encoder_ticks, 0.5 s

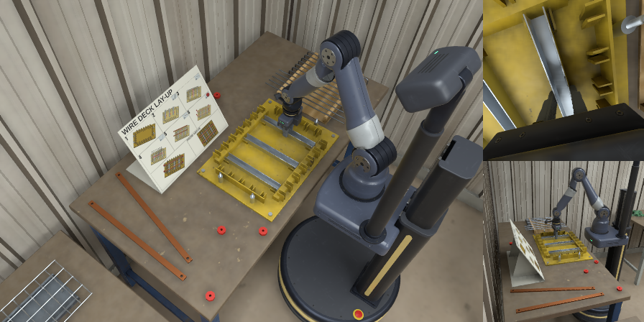R joints 13 43 105 0 32 -14, 433 -87 870, 0 0 -100, 0 -100 0, 28. Torso joints 551. Base. Camera -86 917 2220, 35 -46 -81, -80 -60 0
2200,2536,3238,2053,2417,1889,28,551,0,0,2048

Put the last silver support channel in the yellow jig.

2200,2536,3239,2053,2415,1890,40,551,0,0,2048
